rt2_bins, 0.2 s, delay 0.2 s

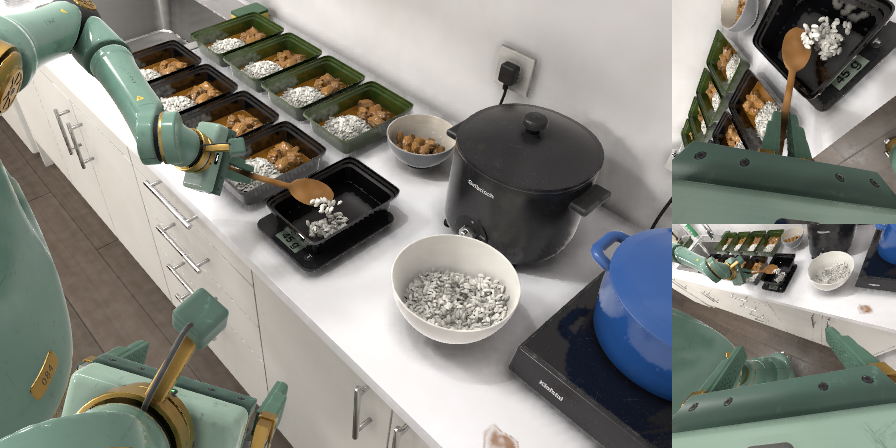R 406 -120 384, 4 74 -67, 98 -17 -13, 110. L 307 450 125, 43 53 -73, -19 -74 -65, 10. Camera 528 -377 814, -5 72 -70, 100 7 1

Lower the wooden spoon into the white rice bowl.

0 128 128 128 128 128 128 0 129 126 127 141 133 124 255
